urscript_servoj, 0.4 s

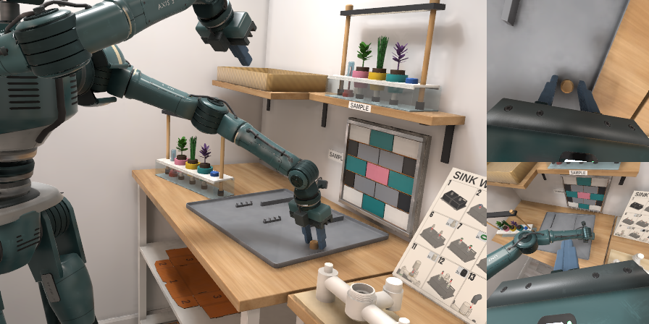R joints 101 -3 -69 72 96 -61 -2, 463 231 498, 15 77 -62, 98 -18 0, 0. L joints 67 34 -91 38 68 -60 79, 603 444 23, 15 30 -94, 90 -43 1, 39. Torso joints 462. Base. Camera 884 -705 517, -39 89 -24, 91 41 5
servoj([1.7581, -0.0497, -1.2099, 1.2494, 1.6777, -1.0578, -0.0433]) # right
rq_move(255) # right
servoj([1.1663, 0.5903, -1.5898, 0.6672, 1.1910, -1.0558, 1.3794]) # left
rq_move(165) # left
set_torso([0.462])
set_base([0.000, 0.000, 0.0000])

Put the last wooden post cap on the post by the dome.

servoj([1.1668, 0.5911, -1.5900, 0.6695, 1.1904, -1.0567, 1.3809]) # left
rq_move(255) # left
set_base([0.000, 0.000, 0.0002])
